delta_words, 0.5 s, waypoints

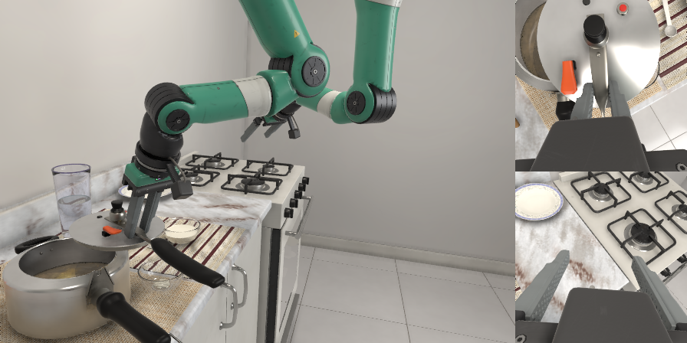R 4 201 1180, -43 62 65, 80 -7 60, 80. L -204 284 638, -31 91 26, 65 0 76, 19. Base. Camera 1353, 1 26 97, 100 -4 0

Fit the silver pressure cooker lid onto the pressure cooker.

R left 1 near 1 tipaway 0 L left 79 down 21 near 32 ccw 1 tipright 1 close 19 B500500500
